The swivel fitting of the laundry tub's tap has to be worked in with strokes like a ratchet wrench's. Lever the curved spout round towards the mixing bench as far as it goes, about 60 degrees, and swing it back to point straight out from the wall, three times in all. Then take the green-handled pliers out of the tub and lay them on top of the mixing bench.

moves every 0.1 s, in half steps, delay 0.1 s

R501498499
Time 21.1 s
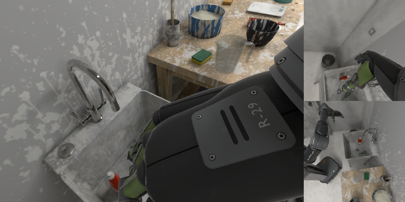C550 R504546257500600500400500491084t516498613i525600610m507602614r489602610l471598591e578496323

R500502506499502501500t500506500i500495502m500494500r500494501l501496502
R497508514497506506500t500512500i500490503m500488500r500489501l501492504
R491518531493512510500i500490503m500488500r500488501
R485526548487518515500t500510500i500490502m500488500r500488500l500493503
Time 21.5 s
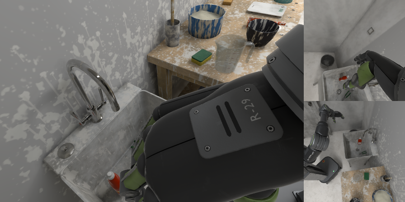C550 R502548261497600497400496495069t516507614i525592612m507592614r489591611l472591594e579496325

R480536566483526522500t500511500i500489502m500489500r500490500l500492503
R477544577477532528500t500510500i500491501m500495500r500495500l500492503
R477548580474536531500t500502500i500498500m500495500r500496500
R479546576474536531500t500502500i500498500l501498501
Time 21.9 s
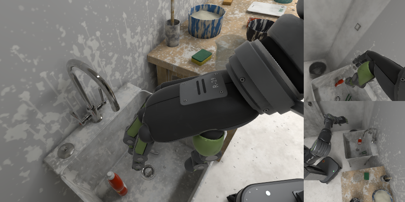C550 R497556276477596485404480518049t516517614i525582614m506583614r489583611l471583597e584498335

R479544573475536532500t500502500i500501500m500499500l501499500
R478544569474538533500t501516497i499494500m500497499e492544541
R479542565473538532500t500502500i500500501m500499500
R479538562473538532500i500499500
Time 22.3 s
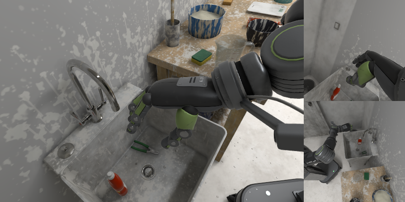C550 R492565290452585477418466547039t517525612i525579614m506580614r489581611l473580598e583506343

R481536558474538533500
R481534555474538533500
R481532552474538533500
R481532549474536533500
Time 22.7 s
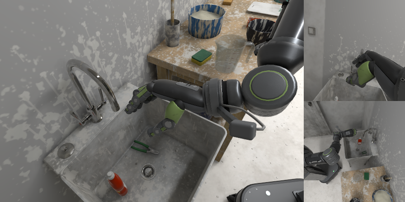C550 R487572302428567479443461572045t516520614i525581614m506581614r489581611l473580598e578515345

R482532545474536533500
R482530542473538532500
R482526539473538532500
R482526536474538531500
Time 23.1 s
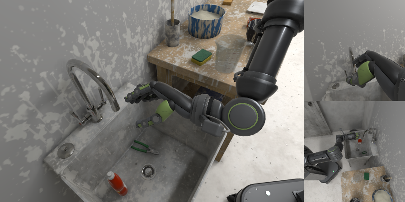C550 R483578312411545490473468591045t516520614i525581614m506580614r489581611l473580598e570524341

R482524534475538532500
R482522531474536533500
R483518525474536533500
R481516521473538532500
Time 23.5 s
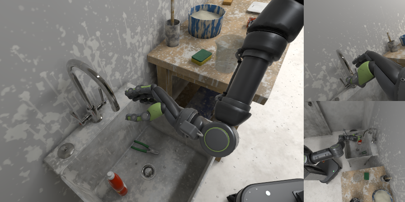C550 R478583319403523508504483598045t516520614i525581614m506580614r489581611l473580598e563534333

R477512514477534528500
R473508509480526522500
R466504511487518515500
R459502512
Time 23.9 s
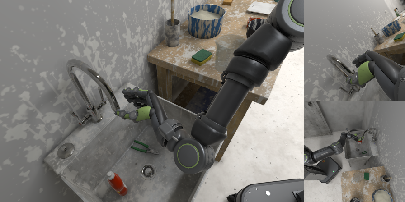C550 R472585322404509525525500597045t516520614i525581614m506580614r489581611l473580598e559542324

R460502511
R469500505
R482498504
hold
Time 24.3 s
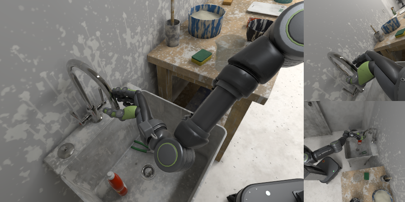C550 R465586324404508526526500596045t516520614i525581614m506580614r489581611l473580598e558545319

hold
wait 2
R501496499
R501494496
hold
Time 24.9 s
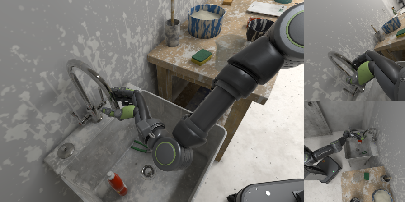C550 R465585325404509526526500597045t516520614i525581614m506580614r489581611l473580598e558545319

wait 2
Rt500504500i500502500m500496500r500497500l499496501
Rt500506500i500500501m500495500r500495500l500495501
Rm500495500r500495500l500495501
Rt500505500i500497500m500495500r500495500l500495501
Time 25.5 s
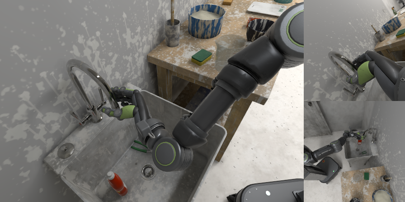C550 R465585324404509526526500597040t516523614i525582614m506577614r489578611l472576599e558545319

Rt500504500i500495500m500495500r500495500l500495501
Rt500505500i500494500m500495500r500495500l500495500
Rt500505500i500494500m500495500r500495500l500495500
Rt500505500i500494500m500495500r500495500l500495500
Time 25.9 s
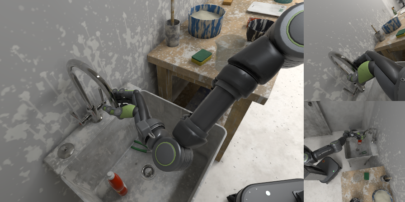C550 R465585324404509526526500597028t516528614i525573614m506571614r489572611l473569599e558545319

Rt500505500i500495500m500495500r500495500l500494500
Rt500505500i500495500m500494500r500495500l500495500
Rt500505500i500496500m500494500r500495500l499495500
Rt500506500i501500500m500494500r500494500l500496500
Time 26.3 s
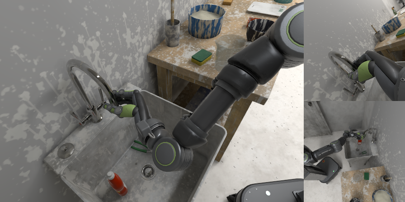C550 R465585324404509526526500597016t516534614i525567613m506565615r489566611l473561599e558545319

R503498497t500506500i500501500m500494500r500499500l500496500
Rt501509497i500496499m500497499r500498499l500501500
Rt503523490i499489498m500494497r500495499
Rt505535480i498482495m499490495r500493498
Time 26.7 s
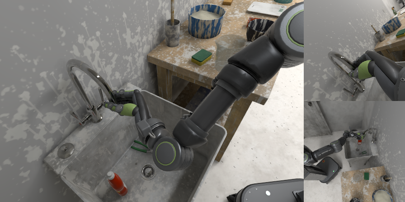C550 R465585324404509526526500597012t516536614i525566613m507562616r489565612l472557599e558545319

R504498499t506537478i498482494m499490495
R511498509500496500500i498481494m499489495r500493498l500499500
R519498523500492500500t507536479i499482494
R530498549500484500500
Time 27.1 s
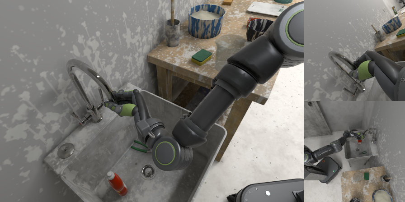C550 R465585325403509524524500597008t515539613i524563613m506561614r489564611l472559599e559543323

R537498573500478500500
R535498594500474500500
R525498607500472500500e562480596
R512498613500472500500e566490586
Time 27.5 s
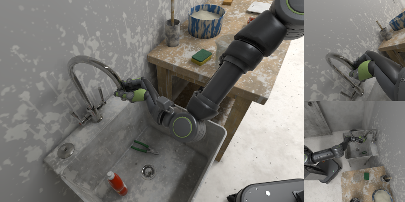C550 R471585339401508507507500600008t515538613i525564613m506559614r489563611l472558599e568538341

R499498612503472500500
R488498603503474500500t508536479m500493497
R483498589503478500500
R485498565501486499500
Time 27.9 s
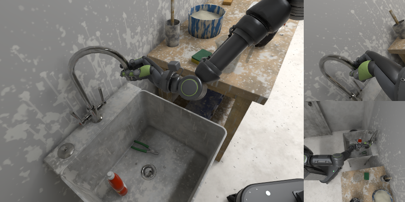C550 R470585357401508489489500599005t515540612i526564613m506558613r489562611l472558599e576537350

R489498544501492499500
R497498525
Rt509534481i497480493
R501498516
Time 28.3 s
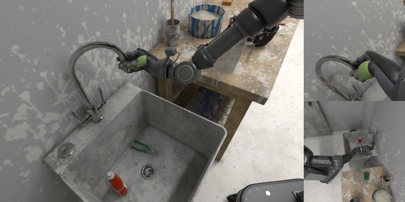C550 R467585364403509479479501598004t515540612i526564613m506557613r489561611l472558599e578538352

hold
R503498511
R508498503501508501500
R514498486501512501500
R523496455501520501500
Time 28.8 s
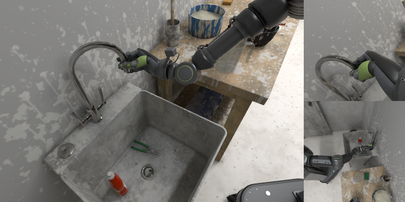C550 R468585364402509482482500598003t515541612i525564613m506558613r489562611l472558599e577538351

R530496424500524500500t509532481r500493498
R526496400500530500500
R515496391500532500500
R501496385500532500500
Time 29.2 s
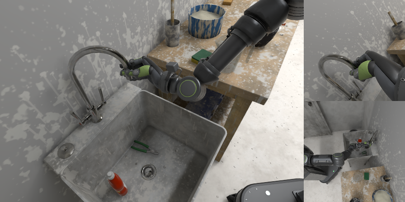C550 R471585350400509499499500600004t516541612i525564613m506559614r489563611l472558599e570537344

R487496385500530500500
R475496393500528500500
R471494406500524500500
R476496426500518500500
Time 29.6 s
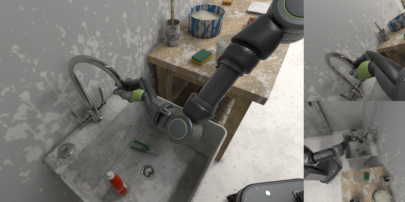C550 R468585333402509519519500598003t517542612i525563613m506557613r489561611l472558599e561541329

R487496449500510500500
R506494480500498500500
R523494506500488500500
R537494539500480500500
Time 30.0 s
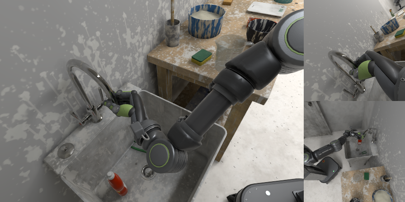C550 R463586325404509528528499596003t517542612i525563613m506557613r489561611l472558599e558546317

R547494566500474500500
R545494590499470501500t506532481m500496498e556468616
R536494604499468501500
R522494612500468500500
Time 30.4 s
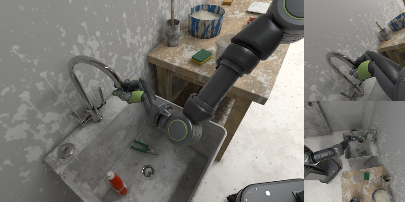C550 R470585338401508509509500600002t517542612i525563613m506557613r489561611l472558599e567538340

R509494613500468500500
R497494609500472500500t507529483i498479492r499493498
R487494602500476500500
R489496578501484499500t507527485m499495498
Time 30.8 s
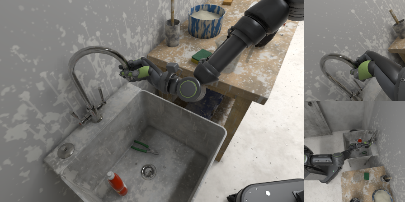C550 R469585356401508489489500599000t516544611i524565613m507557613r489561611l472558599e575537350

R496496551501492499500
R510498519500502500500
R517498500500512500500
R526498467500522500500
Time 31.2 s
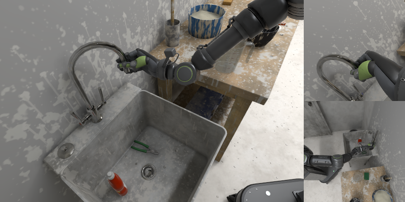C550 R467585363402508480480500598000t516544611i521563612m506557613r488560611l472558599e577538351

R535496430500528500500
R534496403500532500500
R522496393500534500500
R508496387500534500500
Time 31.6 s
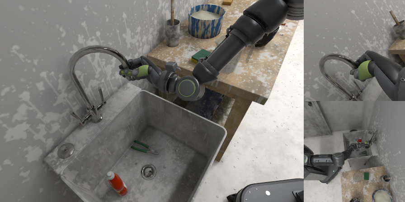C550 R470585350400508498498499600000t516543611i521563612m506557613r488561611l472558599e570537344

R494496387500534500500
R481496394499530501500
R475496399497526500500
R479498420497518500500
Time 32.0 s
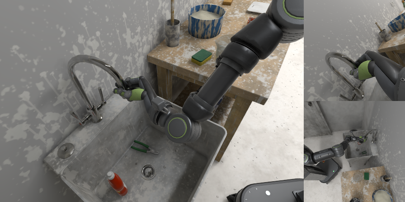C550 R467585331403508521521499598001t516542612i521562612m506556613r488560611l472558599e559543324

R485498445499510499500t506530483i502482494m500497499
R498498466t505533480i502484495m500494497r501496499
hold
hold
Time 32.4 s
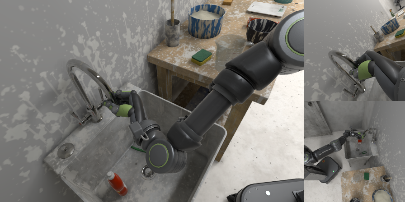C550 R463586324405509529529500596002t517542612i525563613m506557613r488561611l472558599e557546315

R507496482500498500500t505531481i498481493r500494498
R509496483
hold
hold
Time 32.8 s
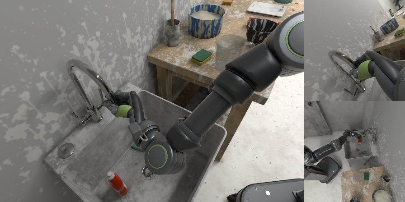C550 R463585324405509530530500595001t517543612i525562612m506557613r489561611l472558599e557547315

R517496495501492501500
R527496510501488501500
R540494539500482500500
R548494565501474499500e539464610
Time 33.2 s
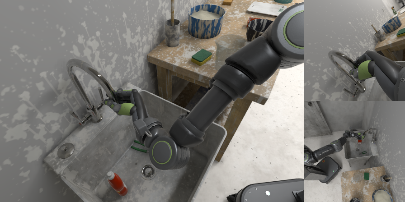C550 R465585328403508523523500597001t517543612i525562612m506557613r489561611l472558599e559543323

R546494589500470500500
R539494601500468500500
R526494611501468501500
R513496615501470501500t507529482i498481493
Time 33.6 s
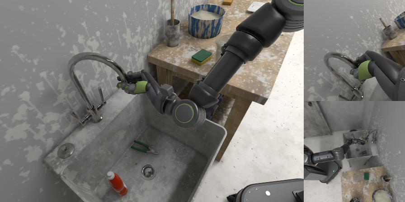C550 R470585343400509503503500600000t517544611i525563612m506557613r489561611l472558599e567538340

R498496610500472500500
R490494602501476499500t507528484i497479492m500493497
R490494579501484499500
R495494555503492500500
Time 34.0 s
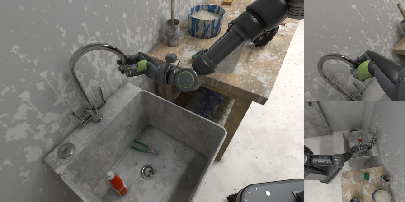C550 R467585363402508480480500598000t517546610i521563612m506557613r489561611l472558599e577538351

R509496524501502499500t507527485i501481494
R517496503500512500500t506529482i503484495r500496499
R527496471499522501500
R535496436500526500500t506529483i503480494r500495498
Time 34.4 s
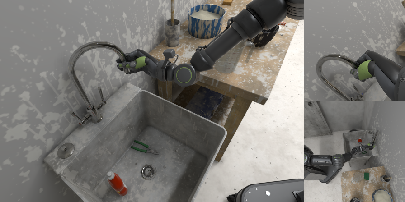C550 R467585363402508482482500598000t516545610i521565613m506557613r489562611l472558599e577538351

R536496407500532500500
R526494394500534500500
R509494388503534500500
R496492387503534500500t505531481m499494497r500497499
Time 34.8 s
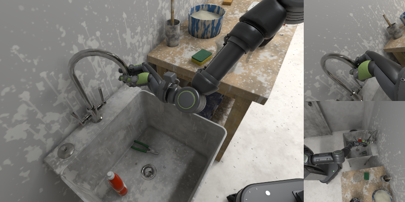C550 R470586343401509507507501600001t518543611i528564613m507556612r489560611l472558599e567537341

R484492391503530500500i494479493m499495498
R475494396503526500500
R479494420501518499500i496482494m500495498
R487498440500510500500
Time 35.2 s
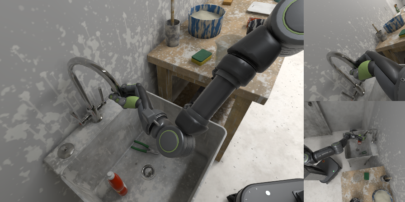C550 R464585327404508527527500596002t516542612i522564613m506556613r489561611l472558599e558544320

R498498463
hold
hold
hold
R509496483t502518493i500490498m500497499r500498500
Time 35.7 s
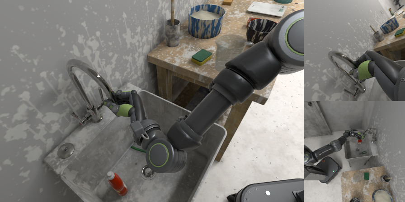C550 R463585325405508529529501596003t517542612i524565613m507556613r489561611l472558599e557546316

R510496485t499500500i500501500m500499500r500499500
R512496486501496499500t500499500m500501500r500501500l500501500
R510496490501496499500t500500499i499501500m500501499r500501499l500502500
R511496492t500499499i500501500m500501499r500502500l500503500
R510496493t500499499i500502500m500501499r500502499l500504500
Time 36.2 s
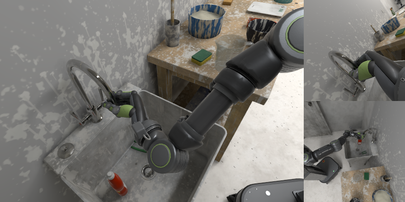C550 R463585324404508527527500596009t516539612i524568613m507560614r489564611l472559599e557545317

Rt500491500i500508500m500509500r500508500l500511500
R509496494t500482501i500515500m500516500r500514499l500515500
Rt500479501i501522499m500523499r500520500l499518498
Rt500480501i501523497m499523499r500517500l500516497
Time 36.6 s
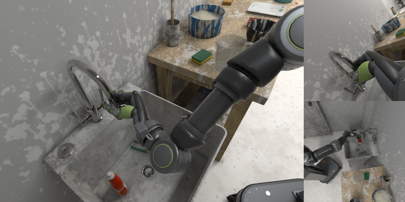C550 R465585323404508527527500596030t516528613i524576614m507571614r489574611l472572599e558545318

Rt500482500m499519500r500516500l500516495
Rt500488500i500507499m499511501
R501498499i500502500m500504501
hold
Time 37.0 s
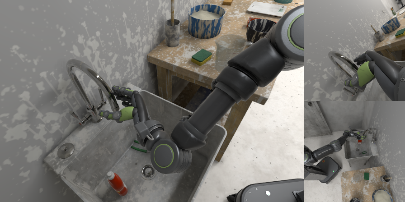C550 R465585324404509527527500596069t516509613i525593612m506593614r489593611l472587596e558545318

R501498499
Rl500503499
hold
hold
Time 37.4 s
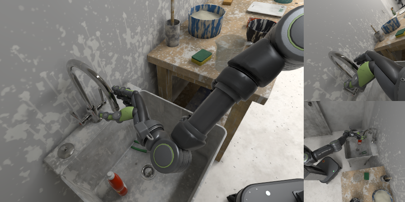C550 R464585324404509527527500596069t516507613i525591612m507593614r489593611l472590595e558545318

R513496496
R527496493
R547496488
R562498487501498499500
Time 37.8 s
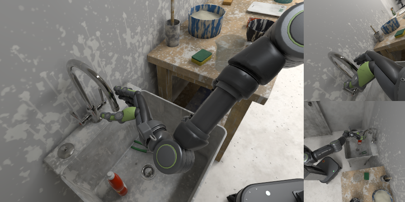C550 R468585323404509527527500596070t516507613i525591612m507593614r489593611l472591594e558543321

R569504491509492494500e515482547
R571510498517486489500
R554516507526480483500
R534518515533476479500
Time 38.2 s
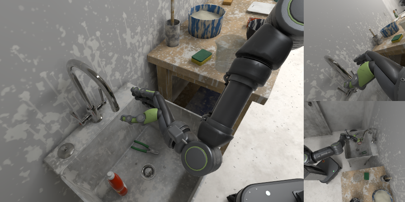C550 R481587322403512521520491598070t516507613i525591612m507593614r489593611l472591594e562539330

R521520519536472477500
R514518520537470475500
R508516520537470475500
R505514520537472475500
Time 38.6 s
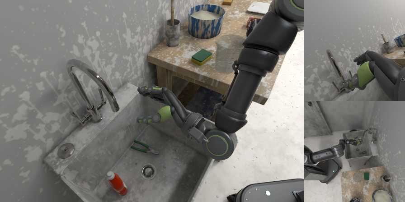C550 R485591325403525506496465594069t516507613i525591612m507593614r489593611l472591594e565534336

R504514518536472477500
R504512518536472477500
R501512518536470477500
R500510517536470474500
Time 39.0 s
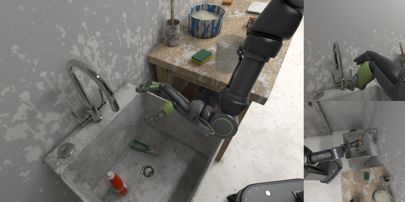C550 R486595329408539496474447581069t516507613i525591612m507593614r489593611l472591594e567531339

R500510517536472474500
R500510517537472475500
R498512516536472477500
R495510515536472477500
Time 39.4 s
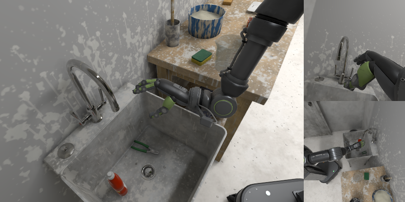C550 R486598333420559490446435554069t516507613i525591612m507593614r489593611l472591594e571523341

R495510515536472477500
R495508515536472477500
R494510514536470474500
R493510513536472474500
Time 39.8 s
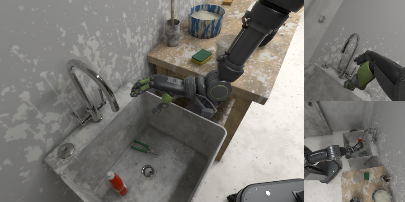C550 R485601337433574492427436524069t516507613i525591612m507593614r489593611l472591594e571517338

R493510513536472477500
R491510511536472477500
R490512513536470477500
R488512511537470475500
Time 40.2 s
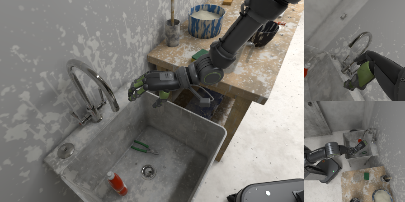C550 R483604339446584499416446496069t516507613i525591612m507593614r489593611l472591594e570515335

R487514510536472477500
R484512510536472477500
R481514510536472477500
R480514508537472475500
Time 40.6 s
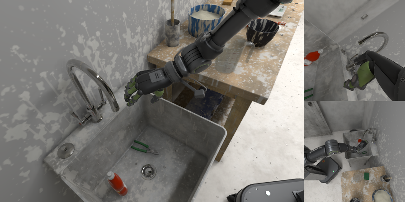C550 R480607343462591513413469463069t516507613i525591612m507593614r489593611l472591594e567517331

R476514507537472475500
R474512505536472477500
R475512500529476481500
R476510498523480483500
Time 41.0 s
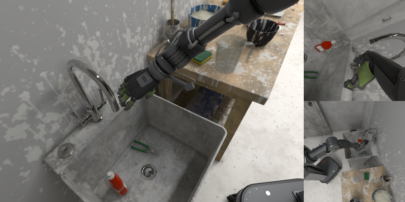C550 R476610345472592529418492444069t516507613i525591612m507593614r489593611l472591594e562521324

R482506498517486489500
R487502496513490493500
hold
hold
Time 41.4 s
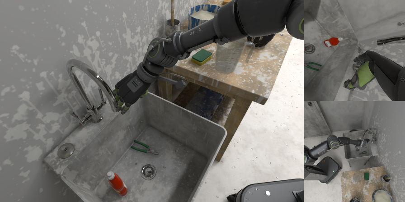C550 R471612345477589538425509434069t516507613i525591612m507593614r489593611l472591594e558529317

hold
hold
hold
hold
R503496497
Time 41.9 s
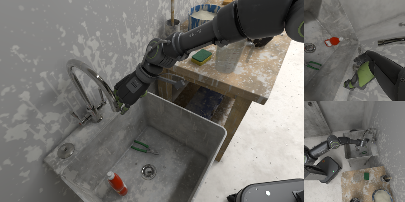C550 R471612345477589538425509434069t516507613i525591612m507593614r489593611l472591594e558529317

hold
hold
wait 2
Rt500498501i498504499m499487498r499494501l500499500
Rt500495501i496506498m499468486r498472495l500484504
